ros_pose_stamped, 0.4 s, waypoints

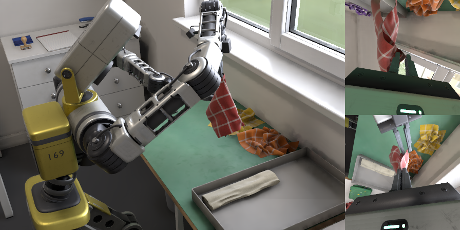R 490 -44 320, 14 0 -99, 70 70 10, 2. L 494 -2 211, 75 -64 -17, 65 76 0, 16. Base. Camera -151 -1078 875, 35 79 -50, 90 -44 -5
right_pose: {position: {x: 0.4895, y: -0.0438, z: 0.3204}, orientation: {x: 0.385, y: 0.920, z: 0.026, w: 0.065}}
right_gripper: {position: 0.0022}
left_pose: {position: {x: 0.4943, y: -0.0018, z: 0.2115}, orientation: {x: 0.264, y: 0.718, z: -0.221, w: 0.605}}
left_gripper: {position: 0.0159}
base: {forward: 0.0000, left: 0.0000, turn_left: 0.000}

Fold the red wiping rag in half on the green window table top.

right_pose: {position: {x: 0.4887, y: -0.0436, z: 0.3206}, orientation: {x: 0.384, y: 0.921, z: 0.025, w: 0.066}}
right_gripper: {position: 0.0000}
left_pose: {position: {x: 0.5012, y: -0.0078, z: 0.2101}, orientation: {x: 0.266, y: 0.722, z: -0.219, w: 0.600}}
left_gripper: {position: 0.0135}
